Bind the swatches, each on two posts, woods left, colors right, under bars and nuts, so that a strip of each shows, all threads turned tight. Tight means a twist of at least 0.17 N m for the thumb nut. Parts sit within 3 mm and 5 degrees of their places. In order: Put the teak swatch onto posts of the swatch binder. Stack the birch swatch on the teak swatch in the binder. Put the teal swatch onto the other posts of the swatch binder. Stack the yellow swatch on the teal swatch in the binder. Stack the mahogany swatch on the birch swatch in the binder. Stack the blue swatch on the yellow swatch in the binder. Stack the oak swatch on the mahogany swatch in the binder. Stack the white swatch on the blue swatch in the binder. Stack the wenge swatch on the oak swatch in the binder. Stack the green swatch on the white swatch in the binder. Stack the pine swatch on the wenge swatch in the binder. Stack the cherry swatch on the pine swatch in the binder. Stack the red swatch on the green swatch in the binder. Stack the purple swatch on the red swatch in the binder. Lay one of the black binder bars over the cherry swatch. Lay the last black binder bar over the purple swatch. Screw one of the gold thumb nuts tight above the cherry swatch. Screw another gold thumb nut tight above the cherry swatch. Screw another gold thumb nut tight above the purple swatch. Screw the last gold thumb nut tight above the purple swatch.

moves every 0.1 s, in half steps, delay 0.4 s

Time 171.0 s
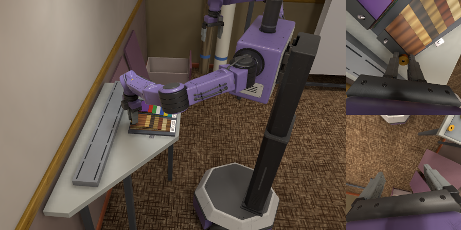C539 R556674636500600500409500458094e637617659 L456723510500600500548500412024e502642445

L500500500500646500500
L500500502500646500500e500510502
L500500502500644500500
L500500502500644500500
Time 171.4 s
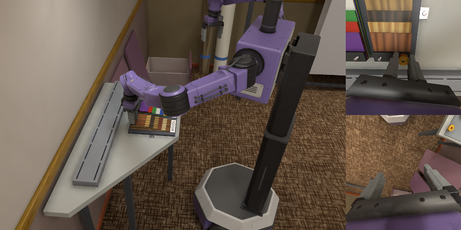C539 R556674636500600500409500458094e637617659 L456724510500600500466500406024e503645444

L500500502500646500500e502508498
L500500502500646500500
L500500502500646500500e502514500
L502498502500646500500
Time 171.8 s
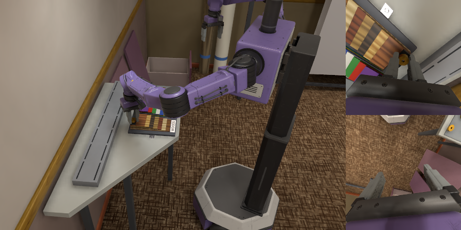C539 R556674636500600500409500458094e637617659 L456724510500600500407500462024e503646444

L502498502500646500500
L500500500500500500500e500500500
hold
hold
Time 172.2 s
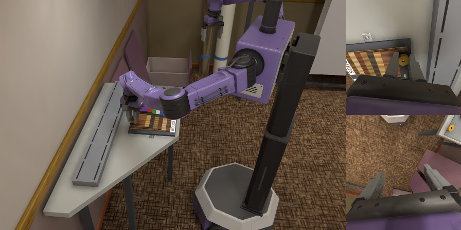C539 R556674636500600500409500458094e637617659 L456724510500600500410500544025e503647444

hold
L500500500
hold
L500500500500516500500
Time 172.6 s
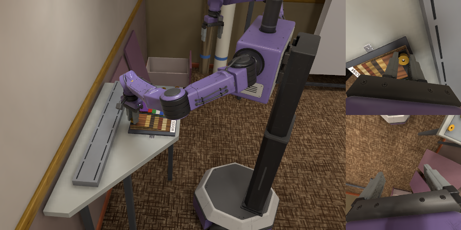C539 R556674636500600500409500458094e637617659 L456723510501600500418500558026e503647444

L500498500500542500500
L500498500500570502500
L500498500500584502500
L500498500500570500500
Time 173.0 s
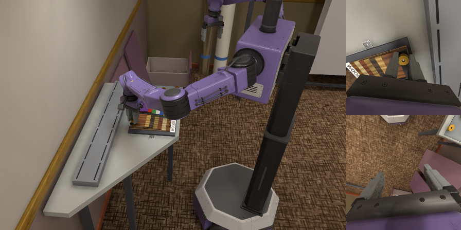C539 R556674636500600500409500458094e637617659 L456723510501600500415500553025e503647444

L500498500500544500500
hold
hold
hold
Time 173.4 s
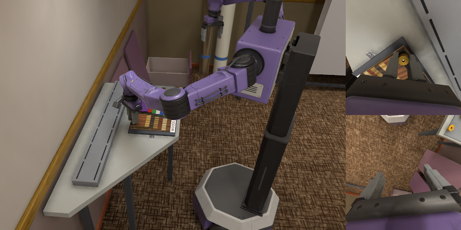C539 R556674636500600500409500458094e637617659 L456723510500600500439500580025e503647444

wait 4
L502496500
hold
hold
hold
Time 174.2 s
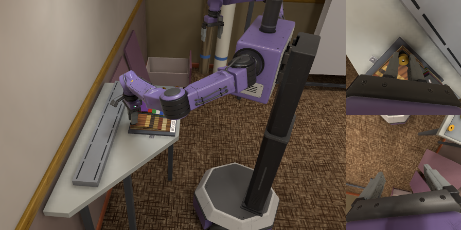C539 R556674636500600500409500458094e637617659 L456723510500600500450500587025e503647444

L502496502500506500500e502506498
L502496502500528500500e502506498
L502496502500556500500
L500496500500586500500
L500498500500602500500e502504498
L500498500500598500500
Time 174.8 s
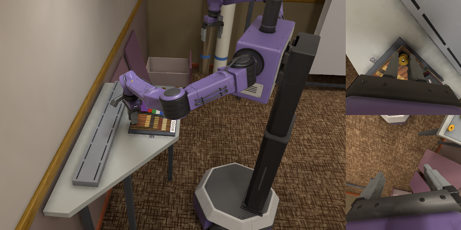C539 R556674636500600500409500458094e637617659 L456723510500600500450500587025e503647443

L500498500500586500500
L500498500500556500500
hold
hold
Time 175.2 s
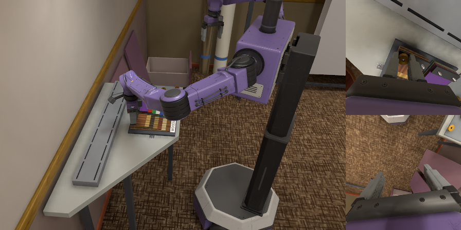C539 R556674636500600500409500458094e637617659 L456723510501600500488500599025e503648444

hold
hold
L502498500500502502510
L502498500500502502509
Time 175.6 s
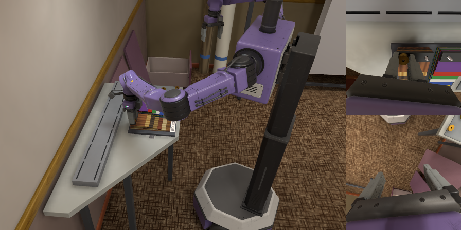C539 R556674636500600500409500458094e637617659 L456723510501600500526500597024e503648444

hold
L500500500
L500494500
L500480500
L506464508500490500500
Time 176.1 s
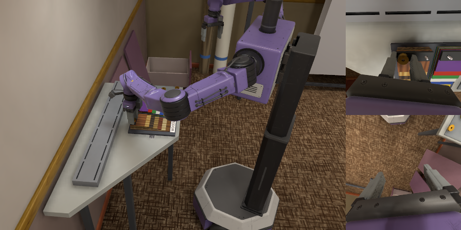C539 R556674636500600500409500458094e637617659 L456723510500600500526500596034e504648443

L519454521500470500500e500492498
L536454546502444500506
L555464575502418500500
L571480605500396500500
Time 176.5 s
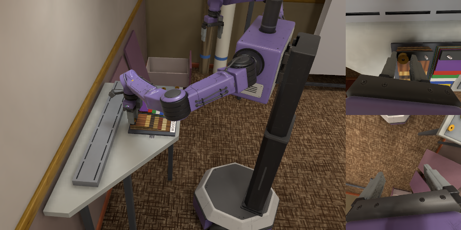C539 R556674636500600500409500458094e637617659 L456722510500600500527500596033e504648443

L584496630500378500500e463496576
L592510646500366500500e460504598
L595522654502358500500e461506620
L597530659502354498500e466504637
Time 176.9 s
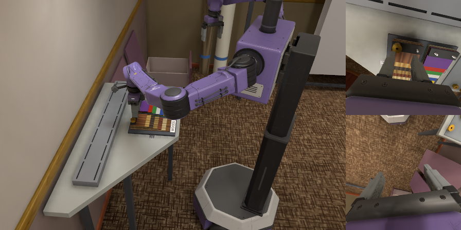C539 R556674636500600500409500458094e637617659 L461715516499600501501499600039e503646444

L597536661502352498500e475502649
L593540656502358498500e489508652
L589542652502366500500e503510652
L580540638502382500500e516512641
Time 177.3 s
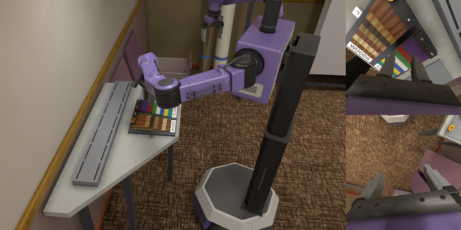C539 R556674636500600500409500458094e637617659 L475715539499600500434500575039e496646459

L569536617502400500500e523512621
L550526586502428500500e522510587
L528516549
hold
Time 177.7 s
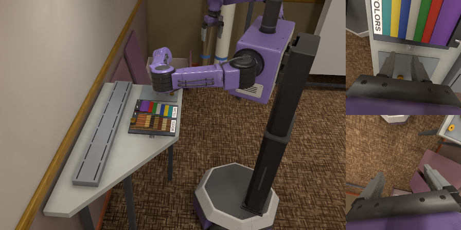C539 R556674636500600500409500458094e637617659 L491722566500600499400500502039e493647485

L502502502502496500500
hold
hold
L502512496
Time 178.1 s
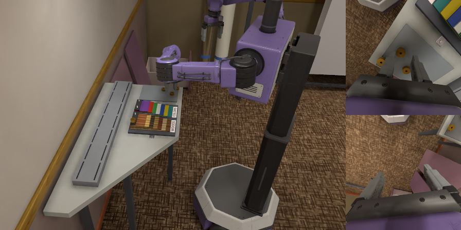C539 R556675636500600500409500458094e637617659 L500727582500600499410500456039e496649502

L506526494500500498500
L508536492
L506534494
L504526496
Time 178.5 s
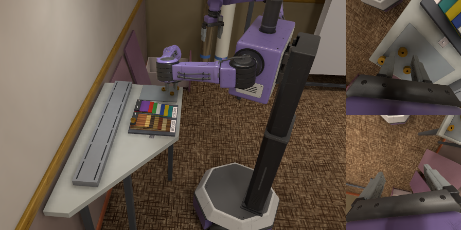C539 R556674636500600500409500458094e637617659 L501727583500600500411500455039e496649502

hold
L500506500
hold
L500502500500500500479
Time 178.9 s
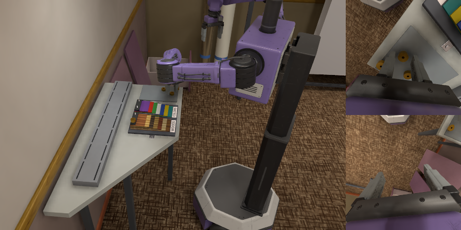C539 R556674636500600500409500458094e637617659 L502732582501600500411501455039e497651502

hold
hold
L500500500
L500500500500500500491
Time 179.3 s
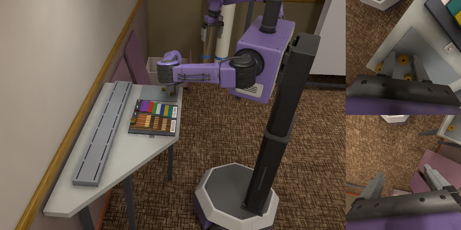C539 R556674636500600500409500458094e637617659 L502734582501600500411501455039e497652502

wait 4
L500502500
hold
hold
L500490500
L496476496500496500500e495490488
L485462483502480500500e489482477
L472456465500458502500e484472457
L453454440500430502500e479460435
L436456419500408500500e479458423
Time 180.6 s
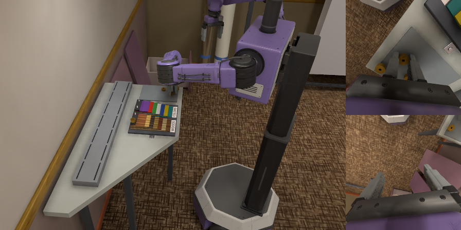C539 R556674636500600500409500458094e637617659 L502734582501600500411501455025e497652502

L418460400500386500500e482456403
L409462386500372500500e489456391
Re500502500 L402468375500362500500e495456388
L398472369502356500500e501462388
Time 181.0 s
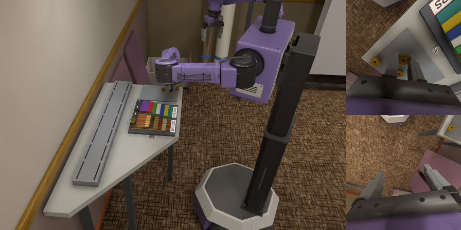C539 R556675636500600500409500458094e637618659 L498727577500600501422500438025e495647496

L398478369502354500500e511468396
L402482371502354500500e516470405
L409492380500362498500e518482421
L419500390500372498500e517488437
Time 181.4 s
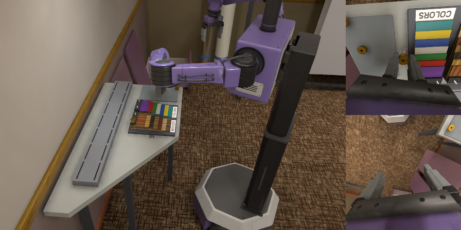C539 R556674636500600500409500458094e637617659 L484721559499600501480500402025e492640479

L434508409500392498500e514496453
L451514428500414498500e512500464
L470512455500446500500
L487506477500472500500
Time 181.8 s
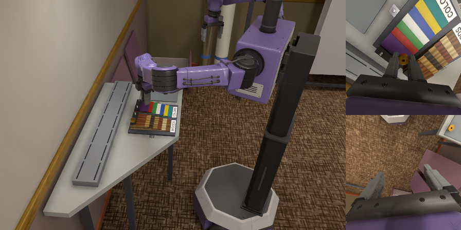C539 R556675636500600500409500458094e637618659 L467718537499600501560501420025e495635462

hold
L500498500
hold
hold
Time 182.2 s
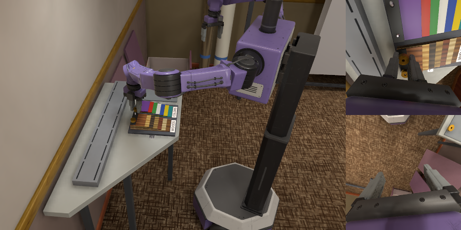C539 R556674636500600500409500458094e637617659 L458719524500600501593500463025e497635455

L500500502500498500500
L500500504498490500500
L500502506498486500500
L500506504
L500510502
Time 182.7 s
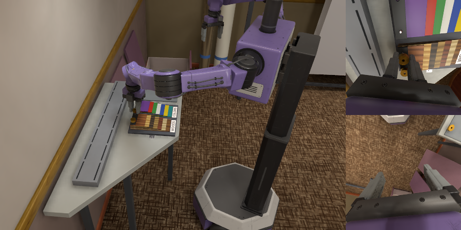C539 R556674636500600500409500458094e637617659 L457720523500600501594500467025e497635455

L500514500
L500514500
L500498500
hold
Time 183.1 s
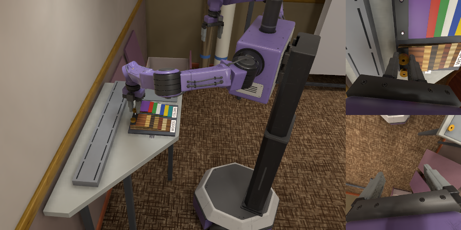C539 R556674636500600500409500458094e637617659 L457720524500600500596500472025e497634456

hold
hold
hold
hold
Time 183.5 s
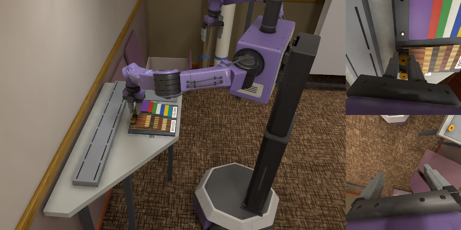C539 R556674636500600500409500458094e637617659 L457722524500600500596500473025e496635457

hold
hold
hold
L502504498
